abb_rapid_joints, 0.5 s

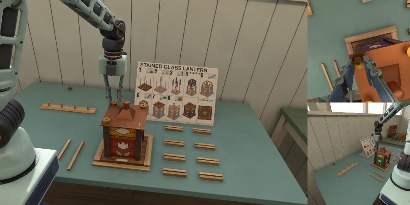R joints 79 14 50 115 -13 56 157, 361 -223 210, 0 0 -100, 3 -100 0, 23. Torso joints 357. Base. Camera -375 -400 657, 86 2 -51, 7 -99 8
MoveAbsJ [78.5,13.7,50.2,115.5,-12.8,56.3,156.6], vmax, fine, tool0;
g_MoveTo 23.3;
Set_torso [357.4];
Set_base [0.0,0.0,0.0];

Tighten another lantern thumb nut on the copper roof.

MoveAbsJ [78.7,13.8,50.5,115.5,-12.9,56.4,154.7], vmax, fine, tool0;
g_MoveTo 33.5;
